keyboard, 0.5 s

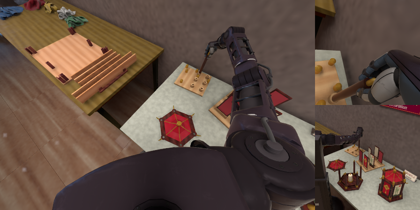R 320 447 592, 0 100 0, -8 0 100, 12, tips 12 25 105, 21 49 106, 5 51 105, -8 34 52, -17 33 47. Base. Camera 629, 0 88 47, 100 0 0

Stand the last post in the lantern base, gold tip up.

> r13 x12 ring 0 1 -4 little 0 1 -2
